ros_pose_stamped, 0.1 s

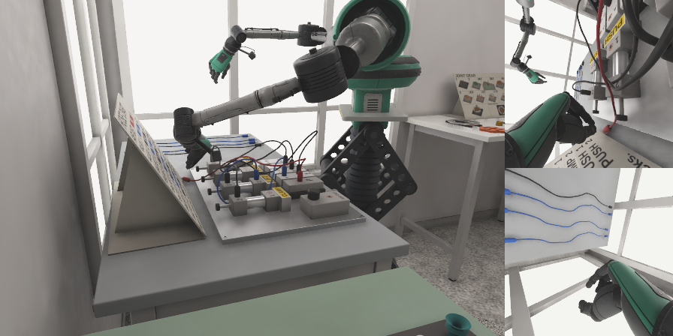R 591 -330 265, 31 -69 -65, 53 69 -48, 15, tips 15 26 124, 15 68 125, 6 44 74, -10 40 66, -21 39 59. L 500 308 60, 51 -31 -81, 34 93 -14, 0, tips 15 -41 125, 17 -53 126, 6 -43 74, -10 -40 66, -21 -39 60. Base. Camera 141 1215 365, 18 -93 -31, -98 -19 0
right_pose: {position: {x: 0.5912, y: -0.3297, z: 0.2649}, orientation: {x: 0.208, y: 0.885, z: -0.332, w: 0.252}}
right_gripper: {position: 0.0145}
right_thumb: {thumb_x: 0.0151, thumb_y: 0.0262, thumb_z: 0.1245}
right_index: {index_x: 0.0153, index_y: 0.0676, index_z: 0.1254}
right_middle: {middle_x: 0.0062, middle_y: 0.0438, middle_z: 0.0744}
right_ring: {ring_x: -0.0098, ring_y: 0.0399, ring_z: 0.0658}
right_little: {little_x: -0.0212, little_y: 0.0389, little_z: 0.0592}
left_pose: {position: {x: 0.5003, y: 0.3080, z: 0.0604}, orientation: {x: 0.143, y: 0.939, z: -0.120, w: 0.288}}
left_gripper: {position: 0.0000}
left_thumb: {thumb_x: 0.0150, thumb_y: -0.0406, thumb_z: 0.1248}
left_index: {index_x: 0.0165, index_y: -0.0527, index_z: 0.1257}
left_middle: {middle_x: 0.0064, middle_y: -0.0435, middle_z: 0.0743}
left_ring: {ring_x: -0.0096, ring_y: -0.0403, ring_z: 0.0656}
left_little: {little_x: -0.0209, little_y: -0.0395, little_z: 0.0597}
base: {forward: 0.0000, left: 0.0000, turn_left: 0.000}

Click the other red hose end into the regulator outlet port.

right_pose: {position: {x: 0.5912, y: -0.3297, z: 0.2650}, orientation: {x: 0.208, y: 0.885, z: -0.332, w: 0.252}}
right_gripper: {position: 0.0147}
right_thumb: {thumb_x: 0.0147, thumb_y: 0.0257, thumb_z: 0.1241}
right_index: {index_x: 0.0149, index_y: 0.0674, index_z: 0.1253}
right_middle: {middle_x: 0.0061, middle_y: 0.0439, middle_z: 0.0746}
right_ring: {ring_x: -0.0099, ring_y: 0.0400, ring_z: 0.0658}
right_little: {little_x: -0.0209, little_y: 0.0389, little_z: 0.0592}
left_pose: {position: {x: 0.4977, y: 0.3099, z: 0.0598}, orientation: {x: 0.149, y: 0.943, z: -0.112, w: 0.276}}
left_thumb: {thumb_x: 0.0150, thumb_y: -0.0426, thumb_z: 0.1229}
left_index: {index_x: 0.0165, index_y: -0.0507, index_z: 0.1247}
left_middle: {middle_x: 0.0064, middle_y: -0.0436, middle_z: 0.0739}
left_ring: {ring_x: -0.0096, ring_y: -0.0403, ring_z: 0.0646}
left_little: {little_x: -0.0209, little_y: -0.0395, little_z: 0.0587}
